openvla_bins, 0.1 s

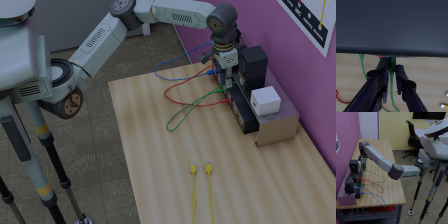R 194 -101 1390, 17 67 72, 28 67 -69, 11. Base. Camera 1081, -6 -70 -71

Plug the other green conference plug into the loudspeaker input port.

130 127 128 128 128 128 0 128 128 128
